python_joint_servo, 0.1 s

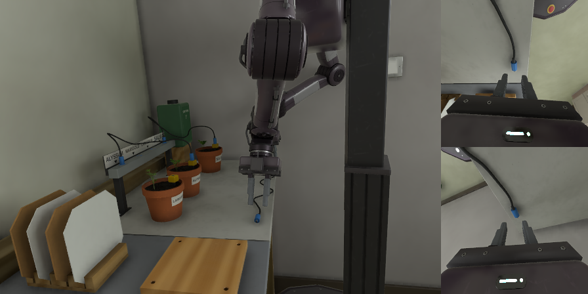R joints -13 37 -41 104 -1 -89 -40, 267 -263 857, -1 -45 -89, 100 -2 0, 32. L joints -14 46 -61 111 2 -90 -17, 146 237 856, -4 45 -89, -100 -10 0, 29. Torso joints 933. Base. Camera -110 897 1165, 47 -86 -21, -88 -46 -8
right.servo_j([-0.225, 0.651, -0.722, 1.812, -0.015, -1.556, -0.695])
right.gripper.move(0.032)
left.servo_j([-0.250, 0.811, -1.063, 1.945, 0.028, -1.565, -0.303])
left.gripper.move(0.029)
torso.move(0.933)
base.move(0.000, 0.000, 0.000)

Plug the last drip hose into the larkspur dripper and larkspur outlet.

right.servo_j([-0.198, 0.636, -0.753, 1.744, -0.014, -1.514, -0.681])
left.servo_j([-0.229, 0.782, -1.081, 1.876, 0.024, -1.529, -0.297])
